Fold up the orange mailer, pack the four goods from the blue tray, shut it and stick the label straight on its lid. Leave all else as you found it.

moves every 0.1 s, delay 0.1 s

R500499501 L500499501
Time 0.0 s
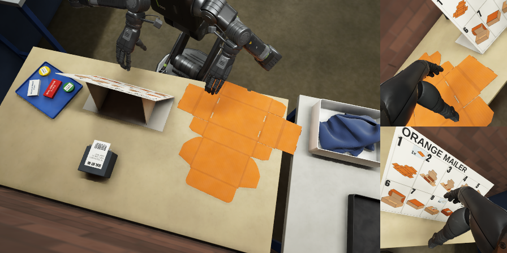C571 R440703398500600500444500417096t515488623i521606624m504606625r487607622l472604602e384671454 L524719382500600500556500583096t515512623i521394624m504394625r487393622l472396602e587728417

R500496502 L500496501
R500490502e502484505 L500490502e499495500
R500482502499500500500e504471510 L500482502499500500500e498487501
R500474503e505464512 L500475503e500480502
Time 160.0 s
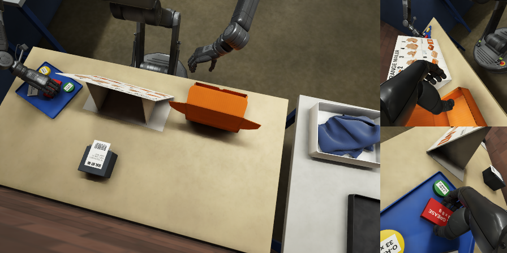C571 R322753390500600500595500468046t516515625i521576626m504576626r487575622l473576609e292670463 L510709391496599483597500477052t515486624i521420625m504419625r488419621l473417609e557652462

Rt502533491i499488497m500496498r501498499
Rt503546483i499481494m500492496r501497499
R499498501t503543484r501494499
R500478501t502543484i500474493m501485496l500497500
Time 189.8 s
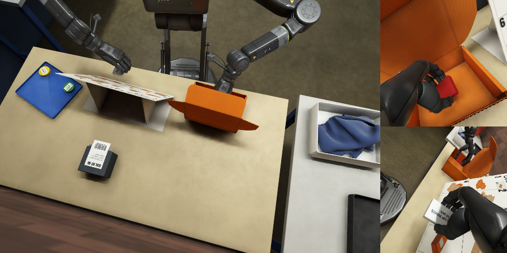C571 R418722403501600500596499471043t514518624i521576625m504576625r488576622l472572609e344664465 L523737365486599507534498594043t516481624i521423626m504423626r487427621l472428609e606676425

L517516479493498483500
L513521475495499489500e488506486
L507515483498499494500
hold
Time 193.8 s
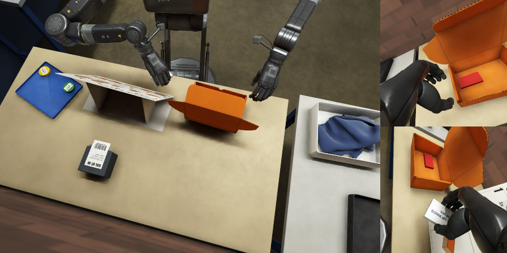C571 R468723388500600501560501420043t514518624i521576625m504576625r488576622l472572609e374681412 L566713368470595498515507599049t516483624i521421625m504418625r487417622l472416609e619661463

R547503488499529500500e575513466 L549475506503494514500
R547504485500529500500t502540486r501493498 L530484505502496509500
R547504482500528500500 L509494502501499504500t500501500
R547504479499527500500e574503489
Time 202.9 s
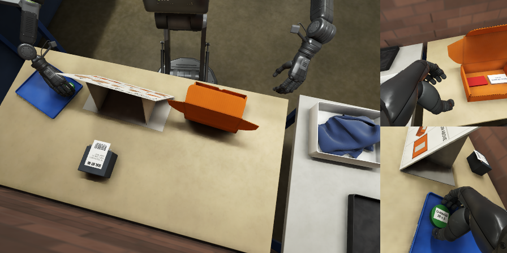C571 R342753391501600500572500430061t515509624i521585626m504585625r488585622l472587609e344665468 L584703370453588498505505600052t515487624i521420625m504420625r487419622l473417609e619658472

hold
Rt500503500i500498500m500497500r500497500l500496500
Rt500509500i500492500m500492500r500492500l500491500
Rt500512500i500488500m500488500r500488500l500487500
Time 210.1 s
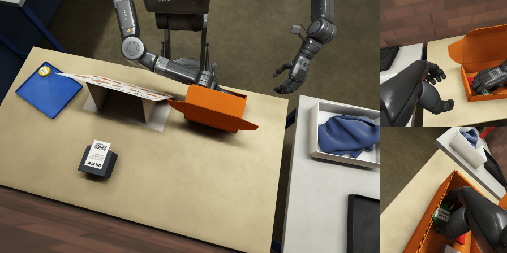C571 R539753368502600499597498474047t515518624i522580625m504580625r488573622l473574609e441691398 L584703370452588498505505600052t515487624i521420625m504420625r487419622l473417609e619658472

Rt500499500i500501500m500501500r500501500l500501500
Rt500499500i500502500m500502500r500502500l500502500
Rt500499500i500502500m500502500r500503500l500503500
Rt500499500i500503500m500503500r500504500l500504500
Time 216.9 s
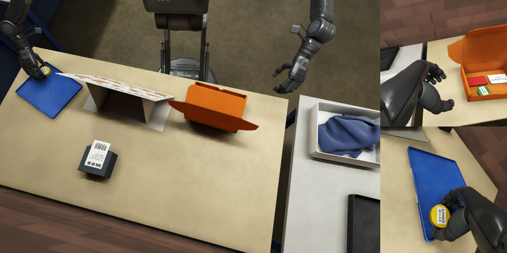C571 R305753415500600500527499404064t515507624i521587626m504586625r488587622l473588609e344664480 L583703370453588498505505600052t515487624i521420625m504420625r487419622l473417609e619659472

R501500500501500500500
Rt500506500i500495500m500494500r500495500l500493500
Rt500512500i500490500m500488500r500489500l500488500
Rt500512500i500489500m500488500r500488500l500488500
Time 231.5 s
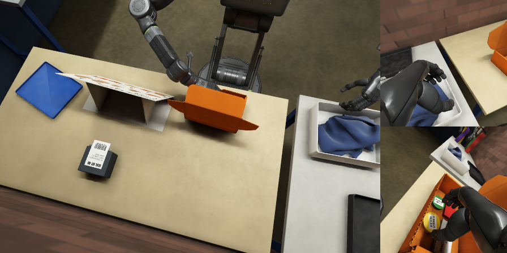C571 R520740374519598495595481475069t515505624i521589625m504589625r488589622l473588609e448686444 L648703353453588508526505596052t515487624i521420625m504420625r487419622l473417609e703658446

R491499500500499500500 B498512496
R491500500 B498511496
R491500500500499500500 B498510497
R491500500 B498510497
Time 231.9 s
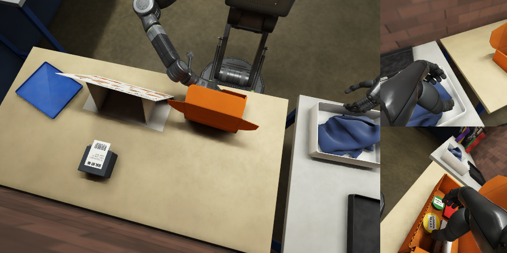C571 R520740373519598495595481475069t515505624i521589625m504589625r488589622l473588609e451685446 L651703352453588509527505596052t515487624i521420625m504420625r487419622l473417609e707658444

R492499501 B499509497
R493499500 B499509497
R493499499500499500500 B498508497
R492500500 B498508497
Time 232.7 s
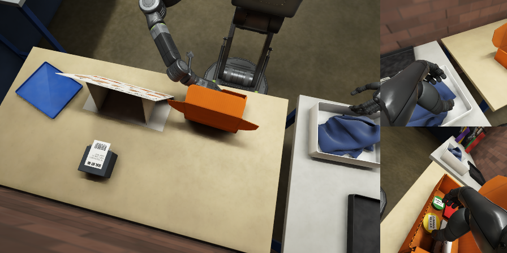C571 R520740374519598495595481475069t515505624i521589625m504589625r488589622l473588609e457685449 L656703350453588509529505596052t515487624i521420625m504420625r487419622l473417609e714658441

R496500500 B499505498
R496500500 B499504499
R497499500 B500503499
R497499501 B500503499
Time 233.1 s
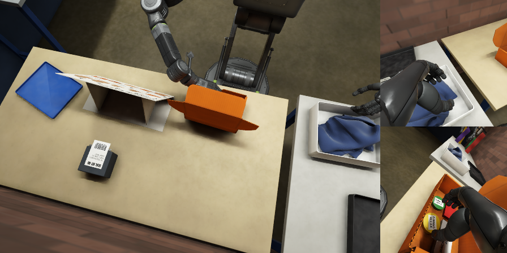C571 R520740374519598495595481475069t515505624i521589625m504589625r488589622l473588609e459685449 L658703350453588510529505596052t515487624i521420625m504420625r487419622l473417609e716658441

hold
R498500500 B499501500
hold
hold
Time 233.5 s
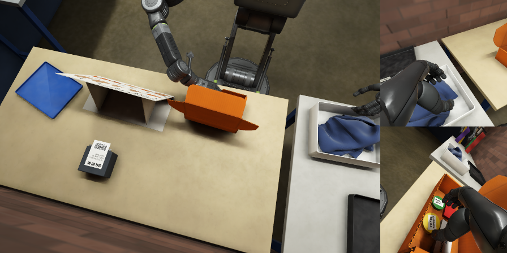C571 R520740373518598495595481475069t515505624i521589625m504589625r488589622l473588609e460685450 L658703349453588510529505596052t515487624i521420625m504420625r487419622l473417609e716658440

R499499501
hold
hold
R516504489494501503500
R533510478489503506500
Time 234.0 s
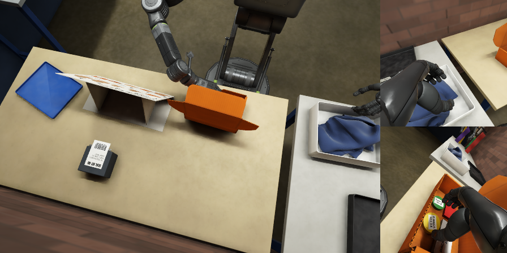C571 R520740373518598494595481474069t515505624i521589625m504589625r488589622l473588609e460685450 L658703350453588510529505596052t515487624i521420625m504420625r487419622l473417609e717658440

R542512474487503508500
R539510475487503507500e516501476
R531507481491502504500
R523504487
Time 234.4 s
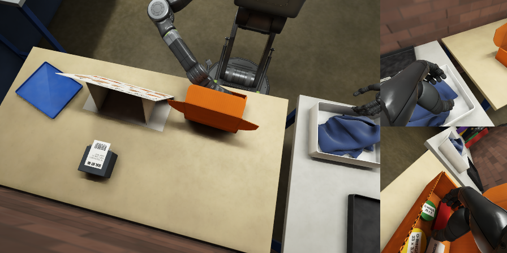C571 R537745362508597477595486474069t515505624i521589625m504589625r488589622l473588609e466687441 L658703349453588510529505596052t515487624i521420625m504420625r487419622l473417609e717658440

R520501490
R521499491499500500500
R524499492
R525499492m501501500
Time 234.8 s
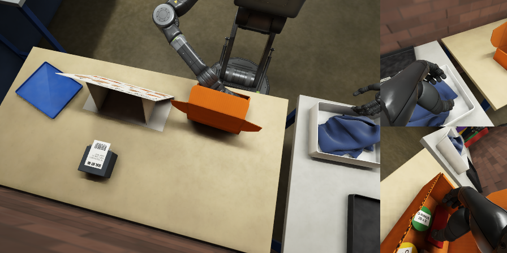C571 R546746358507597475595486473069t515505624i521589625m504588625r488589622l473588609e472688435 L658703350454588510529505596052t515487624i521420625m504420625r487419622l473417609e717658440

R525499493
R524499493e516498484
R524500493e517497484
R523499493
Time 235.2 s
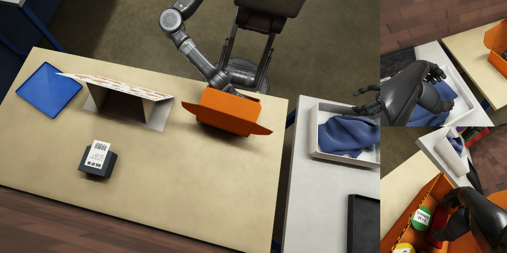C571 R558746354507597475595486473069t515505624i521589625m504588625r488589622l473588609e480688427 L658703349453588510529505596052t515487624i521420625m504420625r487419622l473417609e717658440

R514499496m500502500
hold
hold
Rm499501500
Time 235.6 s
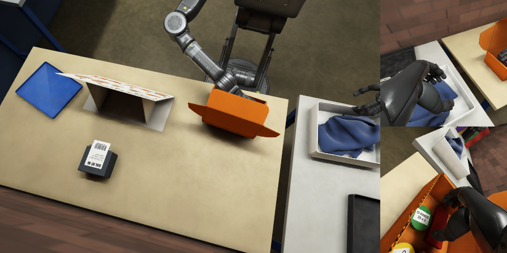C571 R562746353507597475595486473069t515505624i521589625m504589625r488589622l473588609e483688425 L658703349453588510529505596052t515487624i521420625m504420625r487419622l473417609e717658440

R498497503m499500500
R494488512500502500500m500499500
R490477522501505499500t500502500i500498500m500497500r500499500l499501500
R487471523506509495500t500505500i500496500m500499500
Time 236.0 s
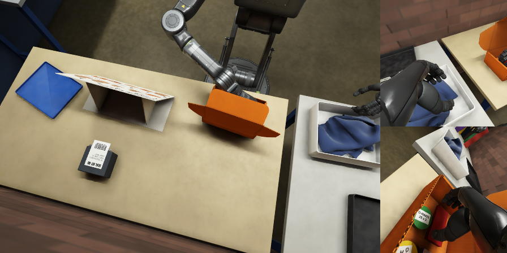C571 R560741357506597475594486470069t515505624i521589625m504589625r488589622l473588609e478685427 L658703349453588510529505596052t515487624i521420625m504420625r487419622l473417609e717658440

R485470519512513491500t500502500m500498500r500498500l500499500
R484471514516515487500t500505500i500496500m500498500r500497500l500498500
R483471511517516485500t501514499i500492500m500495500r500495500l500496500
R478472511517517485500t500503500i500498500e481491519
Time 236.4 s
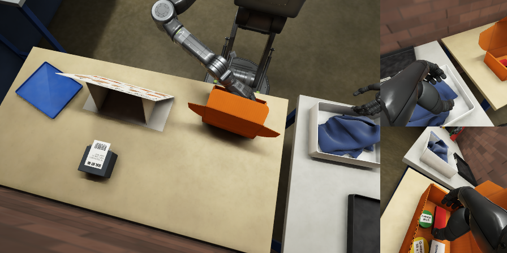C571 R554730364517598490585480451061t515510624i521584625m504587625r488586622l473587609e471682433 L658703350453588510529505596052t515487624i521420625m504420625r487419622l473417609e717658440

R473473511516519487500t500506500i500495500m500497500r500496500l500497500e479487522 L496498499
R465474511513522489500t499496500i500501500m500497500l500499500e476486529 L480496492501500501500
R459475512510525491500t500499500i500499500r500498500l500498500e475482534 L462493485501501501500t500499500l500501500
R454477511509526493500m500497500r500498500e475481539 L452492480501501501500
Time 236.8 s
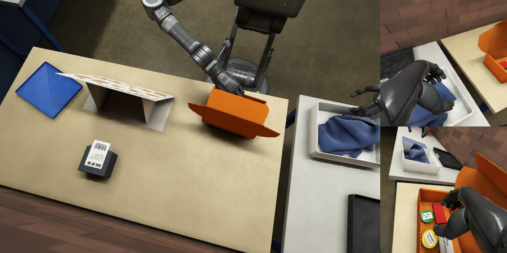C571 R542719369534594502562480424051t515515624i521580625m504582625r488582622l473584609e462677443 L653703347452587511529504596052t515487624i521420625m504420625r487419622l473417609e716659438

R452478511509527493500t500501500i500498500r500497500l500497500 L451492479502501501500r500501500
R452478509509527493500t500503500m500499500 L453492479502501502500i500501500m500501500
R454478506509526493500t500509499i500495500m500498500 L454492479501501502500i500500501m499500500r500501500l500501500
R458479498508524493500t500502500i500499500m500499500 L454492480501501502500t500495500i500502500m500501500
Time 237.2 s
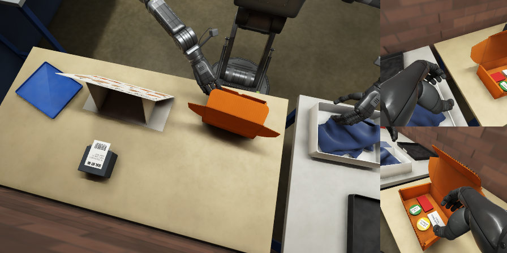C571 R523709372543590499525487404048t515516624i521578625m504580625r488579622l473581609e452670460 L633700338451586514531502595051t515486624i521421625m504420625r487420622l473418609e710662420

R459479488506523493500t500508499i500495500m500496500 L452491480t500499500i500501500m500501500r500501500
R463479476505520494500t500496500i500501500m500499500 L453492479501500501500t500496500i500502500
R466479468504519494500 L453493479502501502500t500501500i500500501m500501500e469501463
R469480464504519494500 L453492479502501502500i500500501e467498465
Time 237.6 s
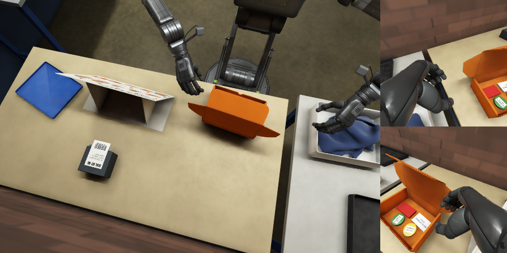C571 R506700365551586491492495400042t515520624i521576625m504577625r488579622l473581609e450666465 L613696329449585517532501595046t515483624i521422625m504421625r487421622l473419609e700665404

R472484466503519495500t500499500i500499500m500499500r500498500l500498500 L453492480501501502500i500500499m500501500r500501500l500501500
R483494470502515496500i500499500e507496479 L453492481501501502500i500501499
R493505476501510497500e507498481 L454493482t500499500i500502499m500502500r500502500l500502500
R499506487500505499500 L459504489501500501500t500495500i500503500m500501500r500502500l500502500
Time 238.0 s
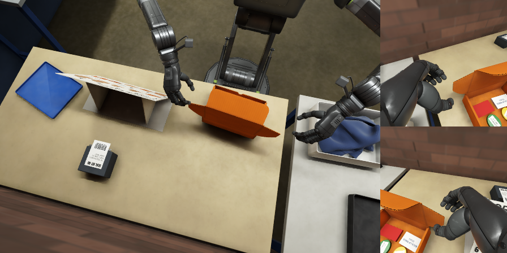C571 R497696350554582483468501405045t515517624i521576625m504577625r488577622l473579609e452664458 L592693320447583520534499594047t515484624i521423625m504422625r487421622l473419609e685665389

R501502496500502500500 L465514496t500499500i500501500m500502500
L481511500t501494499i500502500m500502500
L494503501t500501500i500499500m500501500
R501499502
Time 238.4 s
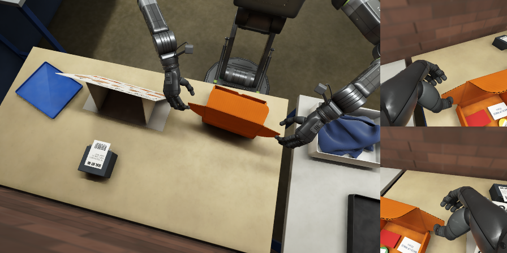C571 R497698348554582481465502406044t515517624i521576625m504577625r488577622l473579609e454664455 L580697317447582521534498594040t515480624i521425625m504424625r487423622l473421609e674666382

hold
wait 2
L501499501
R501498501 L502498501
hold
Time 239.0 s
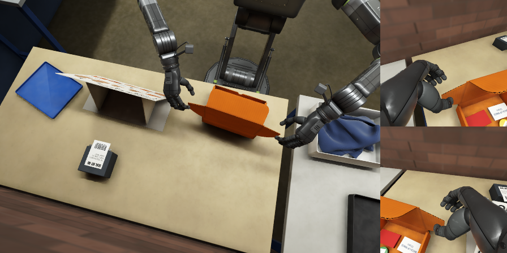C571 R497698348554582481465501406044t515517624i521576625m504577625r488577622l473579609e454664455 L580698317447582521534499594043t515482624i521424625m504424625r487423622l473421609e674666382

hold
R501499501
hold
R504504500t500502500i500499500r500499500l500499500 L497504503t500498500r500501500l500501500
R510512499t500508500i500496500m500498500 L492512505499500501500t501494499i500503500m500501500
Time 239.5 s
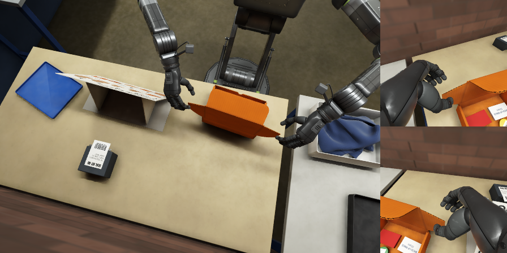C571 R497698348554582481465501406044t515517624i521576625m504577625r488577622l473579609e454664455 L581697317447582521534499594043t515482624i521424625m504424625r487423622l473421609e674666382

R514519498499500500500t500500501i499500500m500499500r500498500l500498500 L488519507t500499500i500500501m500500501r500502500l500502500
R514520497t500508499i500496499m500497499 L487521507t500494499i500503500m500502500
R512515497t500498500i500501500m500499500 L490515505t500502501i500501500m500501500
R507507499 L495507504
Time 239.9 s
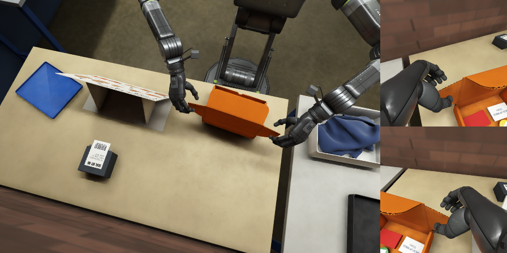C571 R502705346554582481465501406039t515521624i521574625m504575625r488575622l473577609e455667453 L576705319446582520534500594039t515478624i521425626m504425626r487425622l473423609e673669382

Ri500501501
hold
Rt500504500i500495500m500495500r500494500l500495500 Lt500495500i500504500m500505500r500506500l500505500
Ri500495500
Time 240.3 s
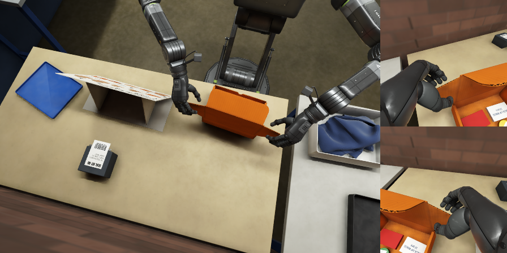C571 R504707346554582481465501406040t515520624i521574626m504574625r488575622l473577609e455668452 L575707320446582520534500594039t515480625i521426625m504426625r487425622l473423609e672670382

Rt500504500i500495500m500495500r500494500l500495500 Lt500495500i500504500m500505500r500506500l500505500
Rt500504500i500495500m500495500r500494500l500495500 Lt500495500i500504500m500505500r500506500l500505500
Ri500495500m500495500r500494500l500495500 Lt500495500i500504500m500505500r500506500l500505500
Rt500503500i500495500m500495500r500494500l500495500 Lt500495500i500504500m500505500r500506500l500505500
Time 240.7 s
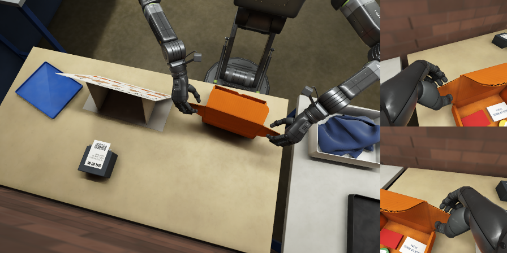C571 R504707346554582481465501406029t515524624i521568626m504568625r488567622l473570609e455668452 L575707320446582520534500594028t515474625i521431625m504432625r487433622l473429609e672670382

Rt500504500i500495500m500495500r500494500l500495500 Lt500495500i500504500m500505500r500506500l500505500
Ri500494500m500495500r500494500l500495500 Lt500495500i500504500m500505500r500506500l500505500
Rt500504500i500494500m500495500r500494500l500495500 Lt500495500i500505500m500505500r500506500l500505500
Rt500504500i500494500m500495500r500494500l500495500 Lt500495500i500505500m500505500r500506500l500504500
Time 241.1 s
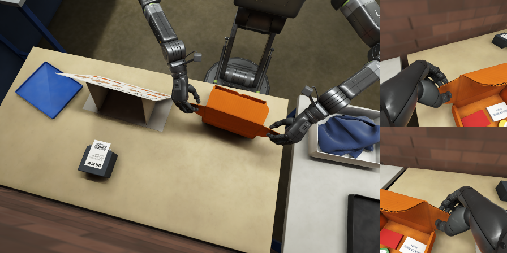C571 R504707346554582481465501406018t515529624i521561626m504562625r488560622l473564609e455668452 L575707320446582520534500594016t515468625i521436625m504438625r487440622l473436609e672670382

Rt500504500i500494500m500495500r500494500l500495500 Lt499495500i500505500m500505500r500506500l500505500
Rt500504500i500494500m500495500r500495499l500495500 Lt499495500i500505500m500505500r500505500l500504500
Rt499504500i500494500m500495500l500495500 Lt500495500i500505500m500506500l500505500
Rt499505500m500495500l500495500 Lt500499500i500505500m500505500r500501499l500505500
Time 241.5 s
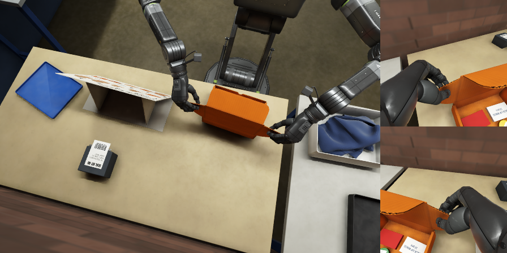C571 R504707346554582481465501406007t516533624i521554626m504555625r488553622l473558609e455668452 L575707320446582520534500594004t515463625i521442625m504444626r487447622l473442609e672670382

Rt500505500i500498499r500499500 Li500505500
Rt500503500 Lt501489496i500503498m500503498r500502499l500505500
Rt502515495i499489496m500496498r500496500l500496500 Lt503472488i499510495m500506496r501503499
Rt504530486i498481492m501492495 Lt505459478i499517491m501510494r501505498
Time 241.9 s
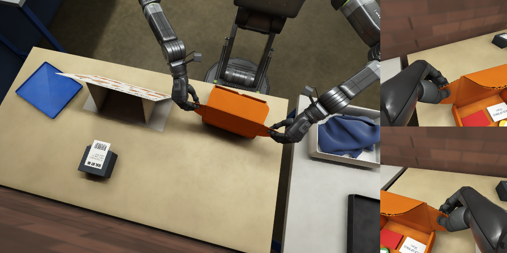C571 R504707346554582481465501406001t515536625i521552626m504551626r488551622l473553609e455668452 L575706320446582520534500594000t515462625i521447626m504448626r487448622l473447609e672670382

Rt506540477i497474487m501488493r501494497 Lt506458475i498521489m501512493r501506497
Rt505538477r501494497 Lt506460476m501513493
Rt505539477i497473486m501488493 Li502522489
hold
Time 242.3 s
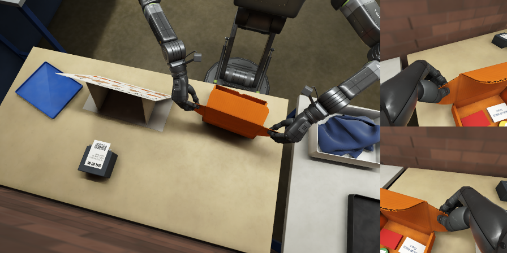C571 R504707346554582481465501406000t516539624i521551626m503550625r488549621l473549609e455668452 L575707320446582520534500594000t516458624i521446625m502448625r487449621l473450609e672670382

Rm502489494 Lt505460476
hold
hold
L501499500500500500500
R500498502499500501500t504536480i497476488 L501499502499500501500t504463479i500519491m504511494r501504498
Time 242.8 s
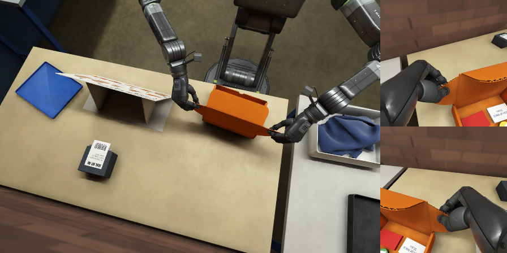C571 R504707346554582480465500406000t515539624i521551626m502549625r487548621l473549609e455668452 L575707320446582520534500594000t516458624i520446625m501448625r487450621l473450609e672670382

R502499509493500503500t503530486i498480491m503492496r501496498 L504499508493500503500t502470485i500515493m503509495r501503499
R505499517487500505500t502525488i498482492m503493496r501497499 L507500516487500505500t501474488i501513494m502508495r501502499
R508500522484500506500t501522490i498484493m502494497r501498499 L509500521484499506500t500478490i501511495m500507496r500502499e528504517
R508502522483500507500t500520492i498485494m501495498 L509501522483499506500t499480492i499510496
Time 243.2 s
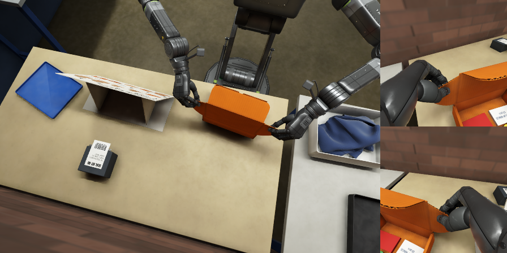C571 R505707350550581470466487407000t516538624i521551626m504550625r488548621l473549609e453669456 L577707323442581509534514593000t516458624i522445625m504448625r488449621l473450609e677672385

R508504521483500507500t499518493i499487495m500496498 L508503521483500506500t498482493m500506497r500502499
R507506520483500507500t499517494r500499499 L507505520482501507500t498484494
R506509519482500506500t499516494i501487495 L507508519482500507500t498485494
R507511519482500507500t498516494m500497498r499500500 L507510519482500507500
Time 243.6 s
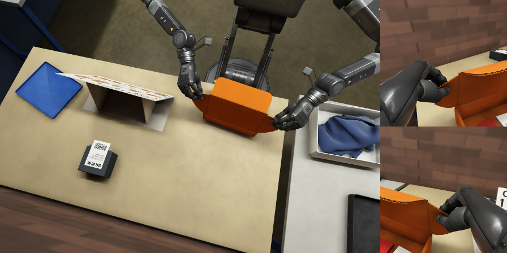C571 R508707357542575450468460414000t517538624i523551626m504549625r488547621l473549609e451677467 L579708331435575489532541586000t516458624i521445625m504447625r487449621l473450609e687678393

R507513518482500507500t497515494i497488495r500501500 L506512518483500507500t498486494i500510496
R507516517482500507500m501498499r500500501e508534524 L505514517483500507500
R507521518483500506500 L505519518484500506500t497486495
R507525518486500505500t497515495 L506523519486500505500i499509497
